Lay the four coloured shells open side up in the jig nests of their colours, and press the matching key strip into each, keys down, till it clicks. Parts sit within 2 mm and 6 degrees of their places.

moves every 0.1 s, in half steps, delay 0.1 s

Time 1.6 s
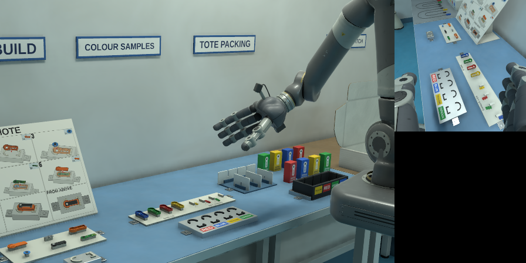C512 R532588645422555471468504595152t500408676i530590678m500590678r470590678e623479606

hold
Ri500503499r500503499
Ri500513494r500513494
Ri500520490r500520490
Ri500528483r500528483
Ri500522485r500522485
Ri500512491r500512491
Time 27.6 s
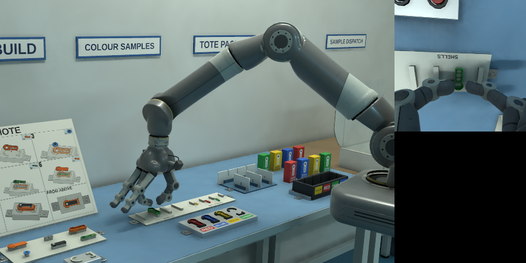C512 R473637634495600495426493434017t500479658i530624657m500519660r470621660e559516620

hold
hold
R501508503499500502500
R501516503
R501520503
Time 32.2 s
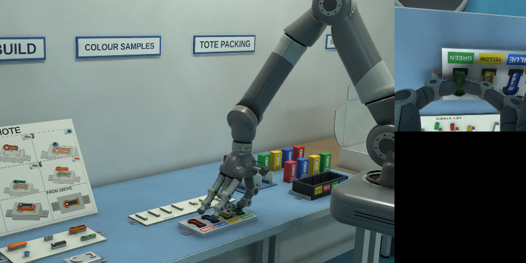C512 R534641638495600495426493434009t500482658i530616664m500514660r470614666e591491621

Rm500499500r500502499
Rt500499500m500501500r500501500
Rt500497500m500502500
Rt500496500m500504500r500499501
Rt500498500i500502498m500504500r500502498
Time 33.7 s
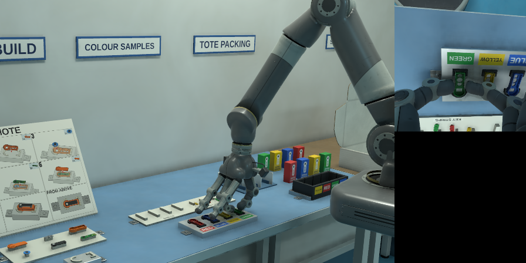C512 R534640638495600495425493434017t500479658i530624658m500519660r470622660e592491621

R489472507500516500500
R481476515501528498500
R469482524501544498500
R460488527501556498500
R458494529501560496500
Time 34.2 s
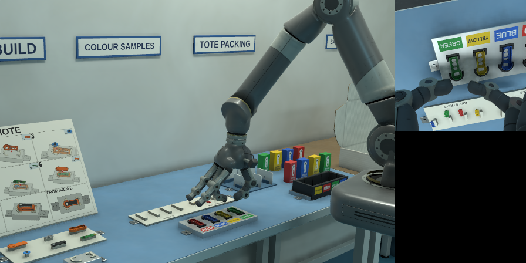C512 R528634643495600497407494463024t500475658i530623658m500523660r470622660e590490618

R457498531501562496500
R457500531501562498500e458520487
R457500531501562498500e458522487
R457502531501562496500
R456504532501562496500
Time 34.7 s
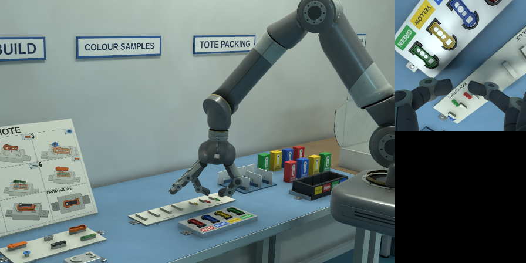C512 R516634652498600500403498522025t500475658i530623658m500523660r470622660e579496616

R456506532501562498500
R457510531500560500500
R462512528500554500500
R470514522501544498500
R481518515500530500500
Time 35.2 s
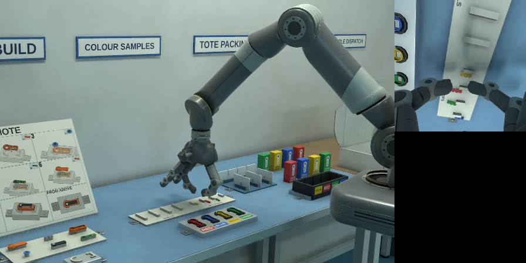C512 R505637660501600500428500570025t500475658i530623658m500523660r470622660e567505616

R489520507500516500500
R497512503
hold
hold
R502508501
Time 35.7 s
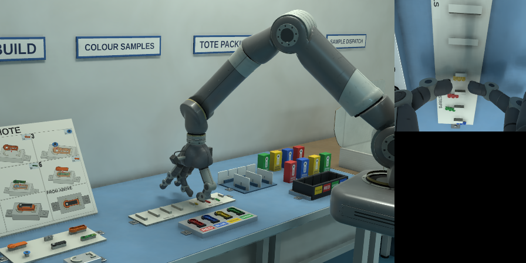C512 R503639661501600500433501575025t500475658i530623658m500523660r470622660e565508616

R502518501
R502520501
R500516500499500502500
R500512500
R500508500
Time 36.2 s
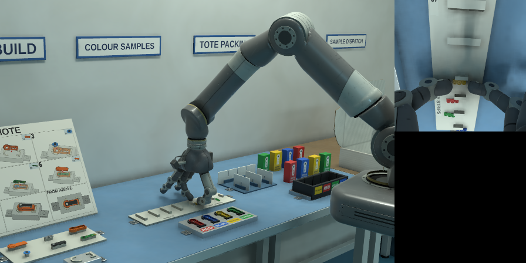C512 R504644661500600500433500575025t500475658i530623658m500523660r470622660e564510617

hold
hold
Rt500506500m500496500r500503497
Rt500507500m500495500
Rm500495500
Rt500504500m500495500
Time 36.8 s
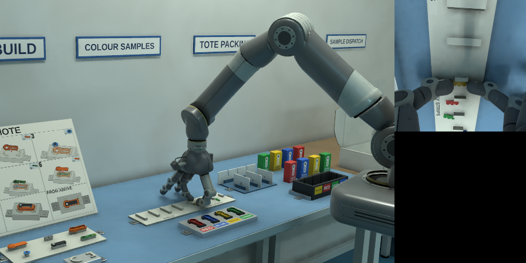C512 R504644661500600500433500575017t500479658i530623658m500520660r470621660e564510617

Rt500499499i500500499m500498499r500502498
Ri500499501r500501499
Ri500498502r500500499
Rt500500499r500500499
Rt500502500i500499500m500499500r500501499
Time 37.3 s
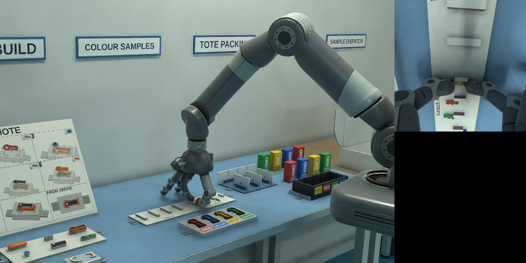C512 R504644661500600500433500575017t500478658i530621661m500518660r470618663e564510617

Ri500499501
hold
R500498500t500501499i500497502
R500488500i500499501r500503497
R503474497m500498499
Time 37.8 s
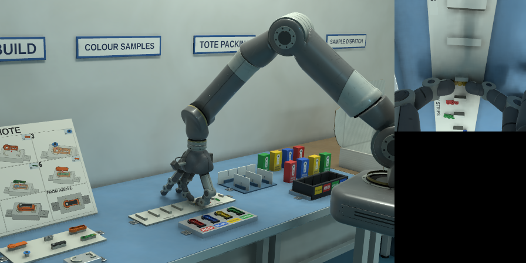C512 R504644661500600500433500575016t500479658i530618663m500519660r470616664e564509617

R512460481i500499501
R524456464499498497500t500501500i500500499
R541468444497500497500
R552482428495500496500i500501499m500499500
R557492419495500494500t500503501i500507494m500498501r500511491
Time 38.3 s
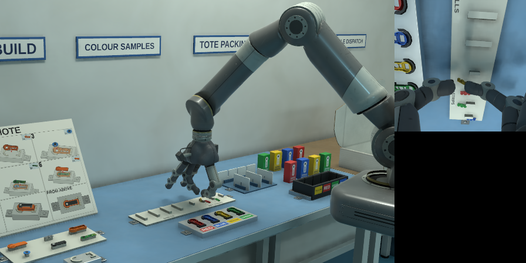C512 R511635651501600498433502574014t500480657i530618662m500517659r470614666e573499610

R546498435t500504501m500496501
R522502469t500505500m500496500
Rt500505500m500495500
Rt500504500m500495500
R500500500498500499500t500504500m500495500
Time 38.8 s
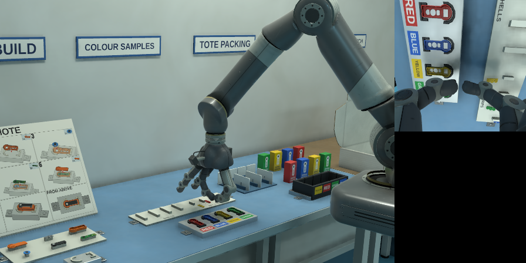C512 R518634640503600497433504574005t500484658i530624657m500513660r470624658e577496606

Rt500504500m500495500
Rt500504500m500497500
R500496500t500501499i500499501m500498499
R500482500t500501498i500496504m500497498r500498502
R498470512502500501500r500497502
